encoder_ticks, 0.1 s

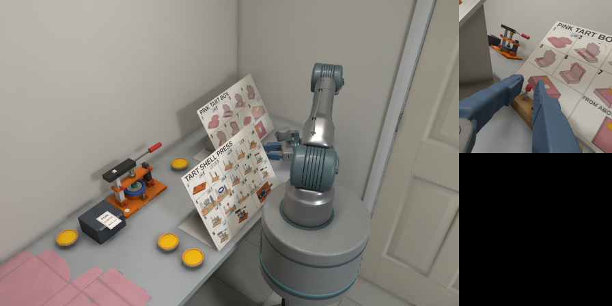R joints 87 71 100 77 87 3, 292 -432 86, 96 26 -8, 26 -96 10, 23. Torso joints 310. Base. Camera -8 939 1119, 24 -76 -60, -96 -30 0
3042,2852,3191,2927,3040,2076,23,310,0,0,2048

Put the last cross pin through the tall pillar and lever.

3046,2844,3228,2966,2998,2113,23,310,0,0,2048
